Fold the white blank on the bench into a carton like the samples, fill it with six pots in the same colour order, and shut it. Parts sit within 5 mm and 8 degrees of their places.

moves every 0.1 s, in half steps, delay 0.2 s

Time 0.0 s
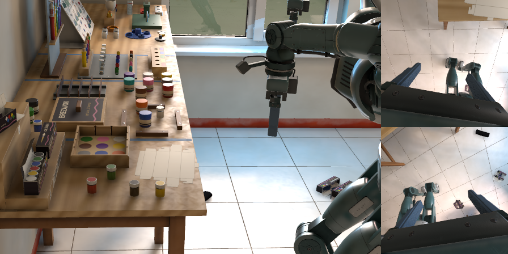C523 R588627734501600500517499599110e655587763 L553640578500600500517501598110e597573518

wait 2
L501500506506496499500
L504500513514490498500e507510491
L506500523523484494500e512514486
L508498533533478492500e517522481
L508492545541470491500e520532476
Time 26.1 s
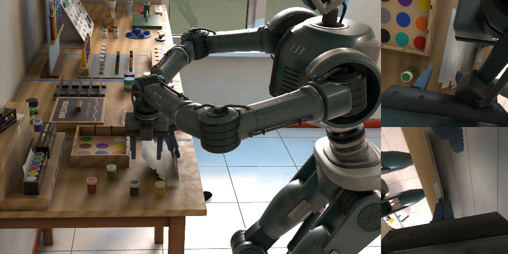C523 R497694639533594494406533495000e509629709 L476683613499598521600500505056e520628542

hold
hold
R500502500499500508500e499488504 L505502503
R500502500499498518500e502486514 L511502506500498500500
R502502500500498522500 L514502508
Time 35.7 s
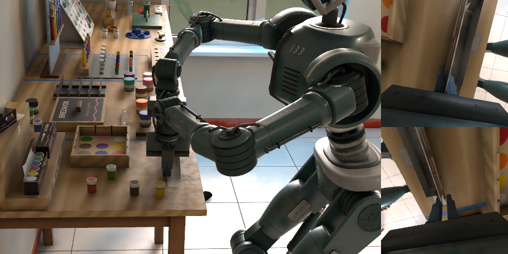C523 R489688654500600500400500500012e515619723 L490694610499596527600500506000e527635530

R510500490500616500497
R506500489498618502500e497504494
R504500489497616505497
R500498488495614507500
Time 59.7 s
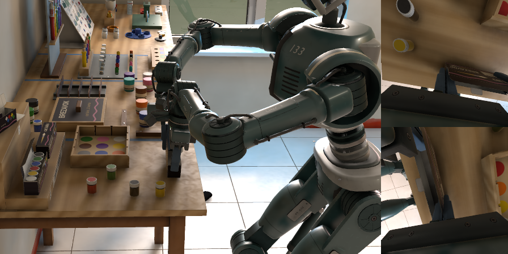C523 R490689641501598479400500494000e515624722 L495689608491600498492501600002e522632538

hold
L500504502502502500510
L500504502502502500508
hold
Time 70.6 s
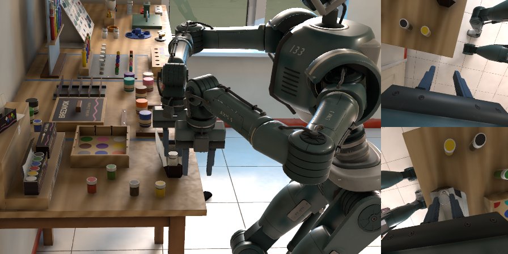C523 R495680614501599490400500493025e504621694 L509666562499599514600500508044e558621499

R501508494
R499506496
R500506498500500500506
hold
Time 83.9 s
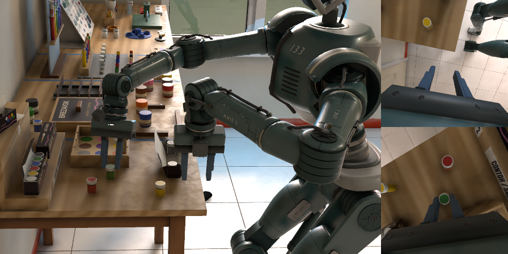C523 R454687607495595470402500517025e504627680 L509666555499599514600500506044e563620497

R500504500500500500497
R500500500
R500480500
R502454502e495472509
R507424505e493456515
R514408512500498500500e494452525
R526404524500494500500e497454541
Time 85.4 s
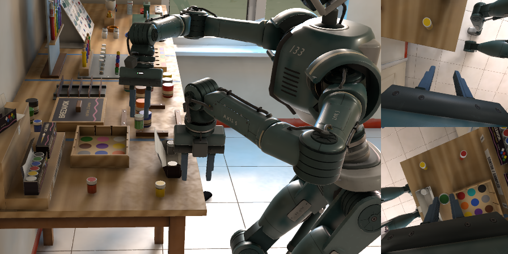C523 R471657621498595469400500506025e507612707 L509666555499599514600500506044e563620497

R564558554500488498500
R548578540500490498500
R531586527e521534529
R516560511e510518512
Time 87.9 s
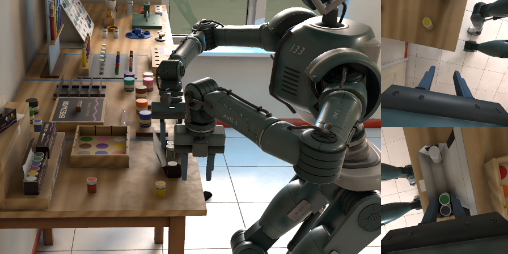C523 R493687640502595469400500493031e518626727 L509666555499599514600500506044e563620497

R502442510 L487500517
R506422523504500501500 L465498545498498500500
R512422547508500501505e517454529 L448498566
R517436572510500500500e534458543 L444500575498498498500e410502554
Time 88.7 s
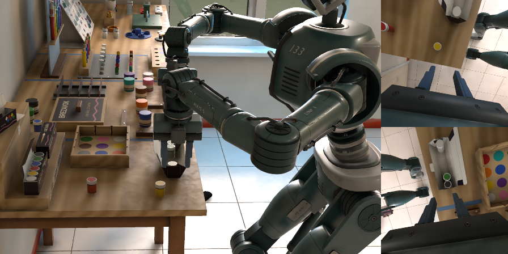C523 R496667654501597476400500493040e525615736 L496666571499599512600500508044e544621507

R520504582513500502500 L469544542
R509504539 L487524518
R502502510 L496508503500500502500
R500500500
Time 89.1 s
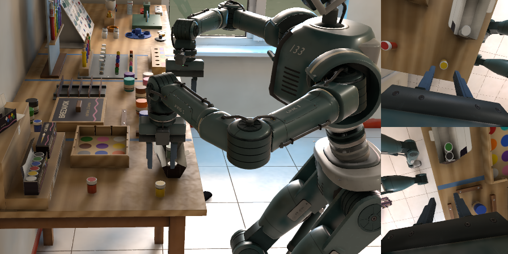C523 R501666675500599485400499494044e538614747 L487674583500599511600499508044e533625519

hold
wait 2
R500500498
R500500498
hold
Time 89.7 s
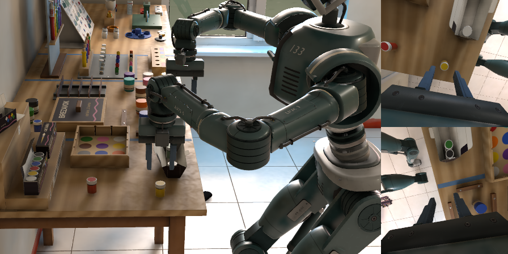C523 R501666675501599486400500493044e539614748 L487675583499599511600500508044e533625519

hold
L502522500
L506544499
L506554499
L502546500500500500495
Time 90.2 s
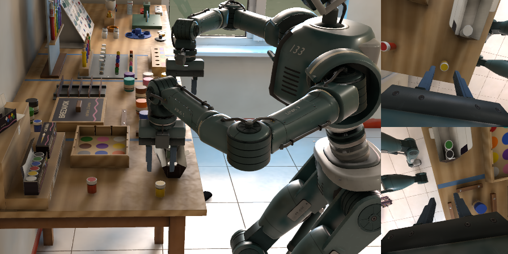C523 R501666675501599486400500493044e538614748 L487678583499599510600500508044e533626519

L498534500
L500524502500500500478
L500512502
L500506500
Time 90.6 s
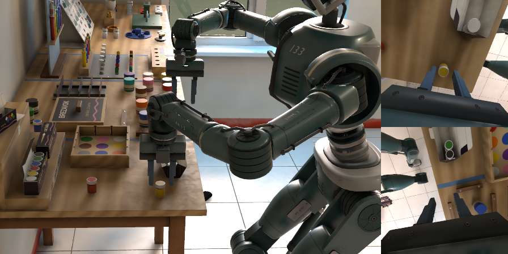C523 R501666675501599486400500493044e538614748 L487686583499599510600500508035e534630519

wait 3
L500498500
L500480500
L500454502
L502432510e490464502
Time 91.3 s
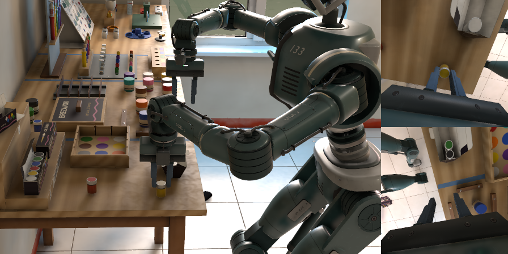C523 R501666675501599486400500493044e538614748 L488687583499599510600500508025e534631519

L506422523
L510428545
L513444565
L516464578
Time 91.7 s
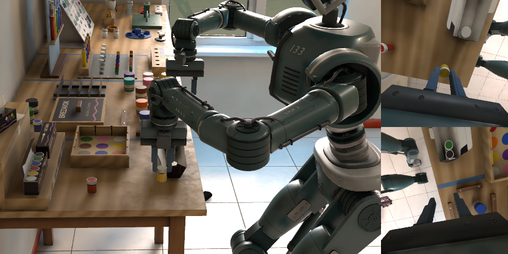C523 R501666675501599486400500493044e538614748 L488675585499599511600500509025e532625520

L517482586500502500500
L517500588
L517516586500502500500
L515538575
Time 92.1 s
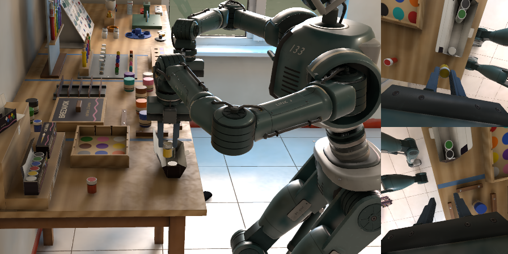C523 R501666675501599486400500493044e538614748 L491666601499599511600500508025e524622530

L510552559e484520547
L508540533
L504516511
hold
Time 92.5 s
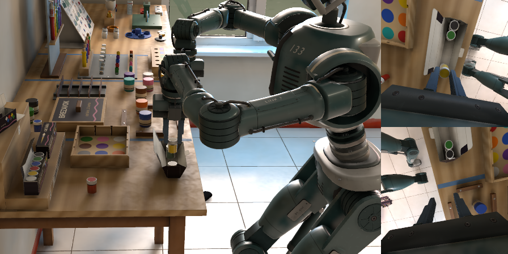C523 R501666675501599486400500493044e538614748 L493673617499599510600500507025e519625542

hold
L500508500
L500520500
L500536500
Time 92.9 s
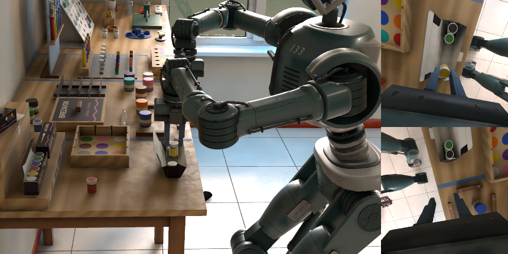C523 R501666675501599486400500493044e538614748 L494675618499599510600500507025e519626543

L500544500
L500542500
L502532500
L502518498
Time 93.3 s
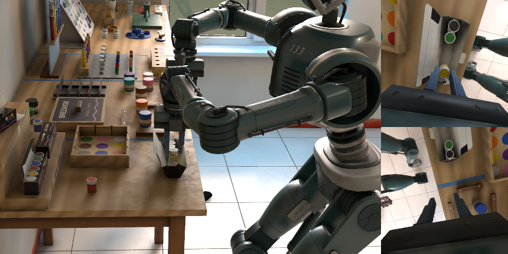C523 R501666675501599486400500493044e538614748 L494680618499599510600500507025e519629543

L501508494
L499506496
L500506498500500500506
L500504500
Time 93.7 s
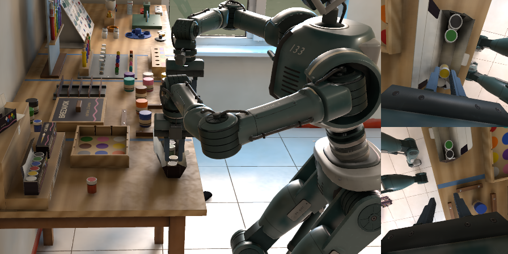C523 R501666675501599486400500493044e538614748 L494686617499599510600500507025e520632542

hold
hold
L500496500
L500476500
R498498502500502500500 L500456500
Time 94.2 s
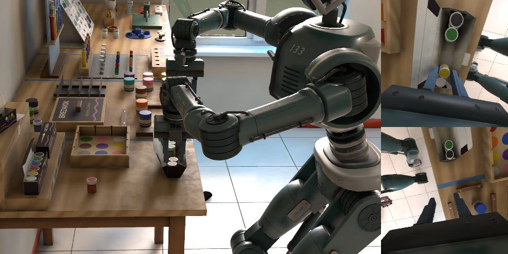C523 R501666675501599486400500493044e538614748 L494687617499599510600500507031e520632542

R490490512498516502500 L500450498
R480484524495530505500 L497452496500498500500
R473486531491536508500 L497454492502496500500
R473490531491538508500 L494454487502494502503
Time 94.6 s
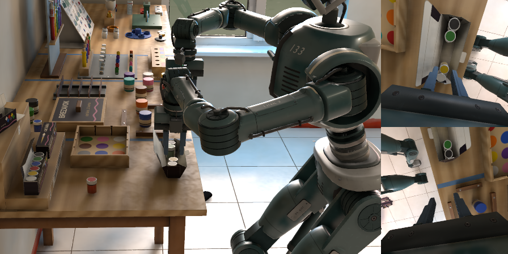C523 R500665676500599485400499498044e539614748 L494680617499599510600500507031e520629542

R473494531493538505500 L493460481504490501500
R473496531493538505500 L490462477504488501500
R473498531491540508500 L487468474504486501500e509480472
R475498531491538508500 L487474474506484501500
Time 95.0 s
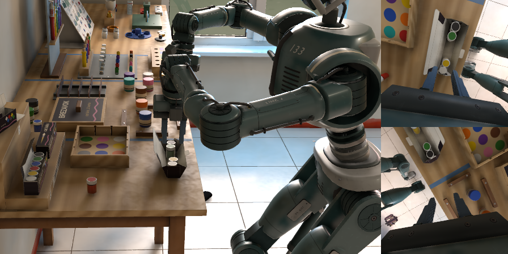C523 R496663681491598481402495521044e546614752 L493671615498599512599501510034e520625539

R473498531491538508500 L487480472506484501500
R473498531493538507500 L487484474507484503503
R473498531493538507500 L485486474507484503500
R473498531491538508500 L485490472506484501500
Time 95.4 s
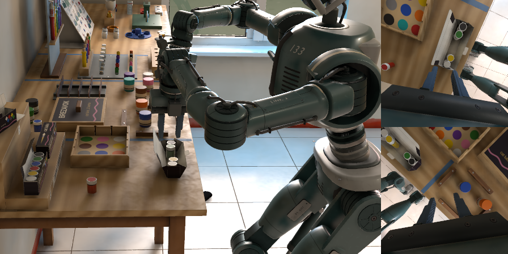C523 R490663688481596479412493548044e552614755 L491665610496599516598501521034e522622533

R473498531491538506500 L487494472504486501500
R473500531493538505500 L487494474504486501503
R473500531493538507500 L487494472507484503500
R475500531491538508500 L487496472507484503500
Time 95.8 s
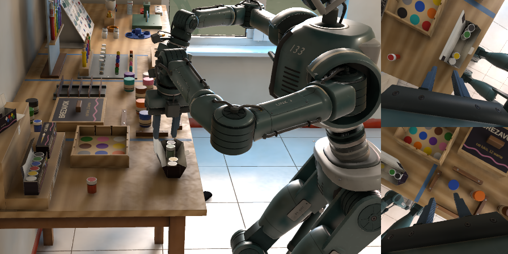C523 R484662695469593481432493573044e556615756 L488662603492598519594501533037e526622528

R473498531491538508500 L487500472506484501500
R473500531493538507500 L485500474506484501503
R473500531493538507500 L485502472506484501500
R475500531491538508500 L487502472505486503500
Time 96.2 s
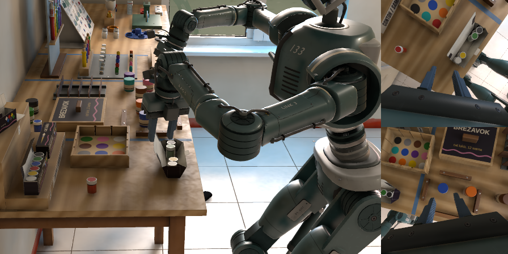C523 R478662702460590485455494589044e558615757 L485661597488597522590501544040e529623523

R475500531491538508500 L487502472505486503500
R475500529493536505500 L488502476506486501500
R483500519494522503500 L491502483504490501500
R495500507498508502500 L497502494
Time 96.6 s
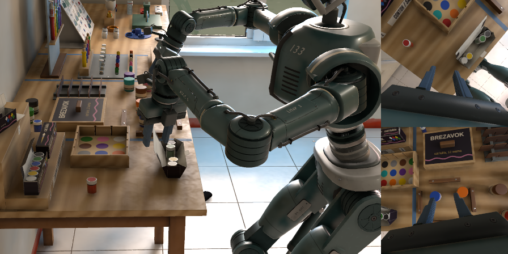C523 R473662708452587493481498598044e559615757 L482662591484596524584501554043e533624518

hold
hold
hold
hold
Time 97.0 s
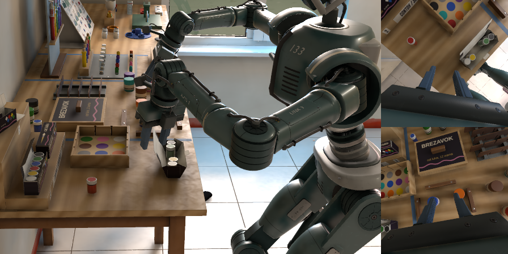C523 R470662711450586496492500600044e559615757 L481662589482595525582500557043e534624517

B501500504
B506498518
B513497536
B520496553
B523496561
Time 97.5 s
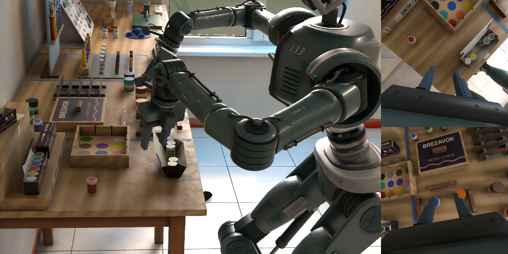C523 R469662709450586495490500599044e556615757 L482662587481595525581501559043e536624516

B523496562
R500500500 B520496554
B515497541
B508498523
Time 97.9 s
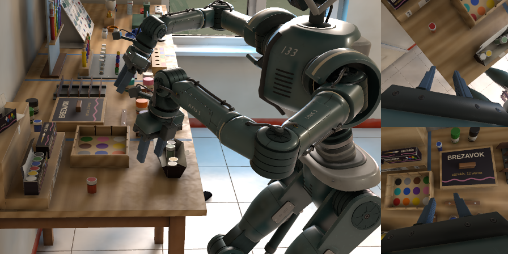C523 R448662687452587487473500596044e526615748 L480662569478595522570500571043e546624507

hold
hold
hold
hold
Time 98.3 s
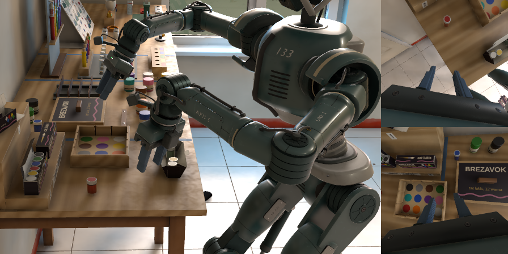C523 R439662675453587483466500594044e512615743 L481662560476595520564500577043e551624504

hold
hold
R457498497
R414496495
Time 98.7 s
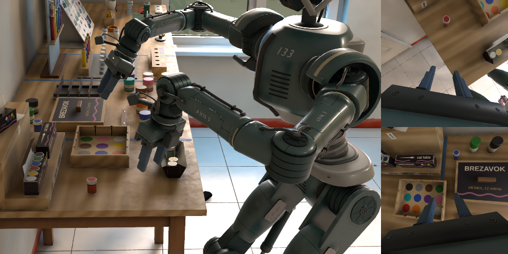C523 R439662675453586483466500594044e512615743 L481662561476595520564500576043e551624504

R393500492
R391502494
R394504496500498500500
R393510494
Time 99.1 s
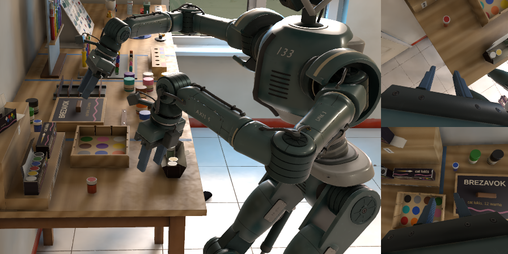C523 R422662674453587483466500594044e504617737 L481662561476595520564500576043e551624504

R393518494e441506431
R397530493e447510426
R414548495e455518429 L500502500
R432566495e464524435
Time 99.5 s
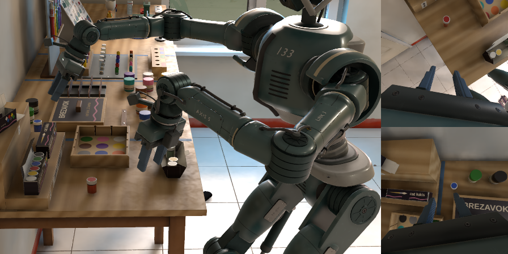C523 R401665673454587483465500594044e491619724 L481662561476595520564500576043e551624504

R461546499
R484518501
R498500500
hold
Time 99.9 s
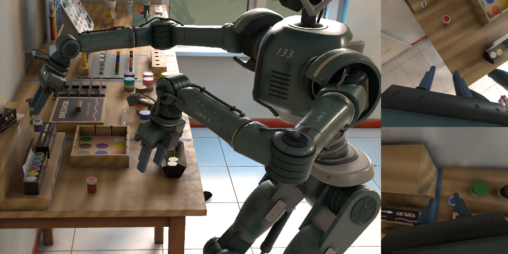C523 R389675672454587483465500594044e484622711 L481663561476595520564500576043e551624504

R501504504
R499524520
R500546536
R501554530
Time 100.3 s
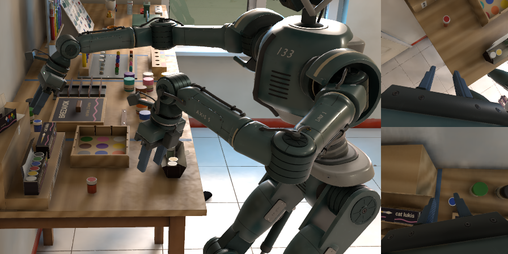C523 R389675673453587483465500594044e484623711 L481662561476595520564500576043e551624504

R500548512498500500495
R500534498
R500524498500500500481
R500512500
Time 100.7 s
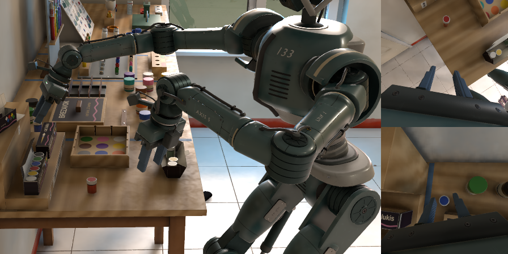C523 R389686678453587482465500594039e485627712 L481662561476595520564500576043e551624504

hold
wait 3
R500500500
R500480500
R504454497500498500500
